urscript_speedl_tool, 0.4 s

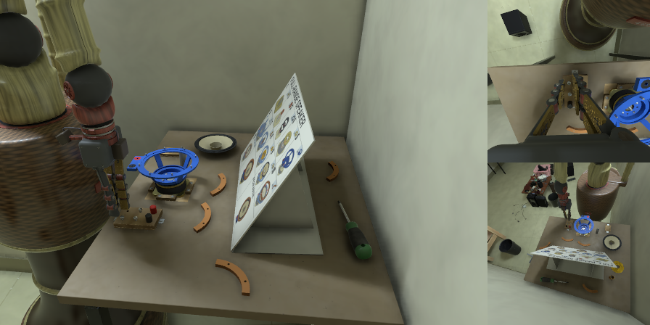R -292 485 663, 0 100 0, 10 0 99, 17. Camera 539, 0 49 87, 100 1 0

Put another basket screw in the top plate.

speedl(in_tool([-0.003, 0.002, 0.038, 0.00, 0.00, -0.02]), a=5)
rq_move(223)
